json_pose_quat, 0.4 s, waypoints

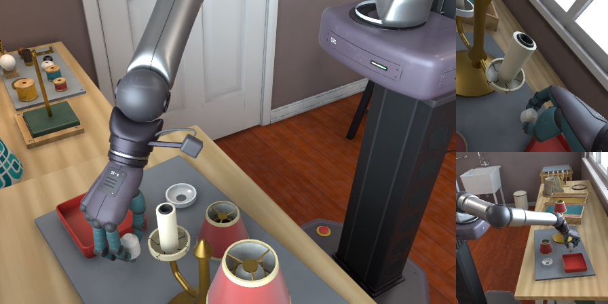R 628 72 64, -7 -2 -100, 86 50 -7, 23, tips 15 27 124, 24 64 126, 6 65 125, -11 43 56, -22 42 51. Base. Camera 732 566 608, -40 -69 -60, -87 50 0
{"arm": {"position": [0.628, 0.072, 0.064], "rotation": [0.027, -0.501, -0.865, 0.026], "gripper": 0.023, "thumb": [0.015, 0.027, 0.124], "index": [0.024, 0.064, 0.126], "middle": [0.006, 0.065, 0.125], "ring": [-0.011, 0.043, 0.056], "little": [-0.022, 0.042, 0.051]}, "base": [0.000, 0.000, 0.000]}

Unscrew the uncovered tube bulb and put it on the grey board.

{"arm": {"position": [0.628, 0.072, 0.055], "rotation": [0.020, -0.501, -0.865, 0.015], "gripper": 0.008, "thumb": [0.017, 0.041, 0.121], "index": [0.022, 0.055, 0.123], "middle": [0.006, 0.060, 0.123], "little": [-0.021, 0.042, 0.051]}}
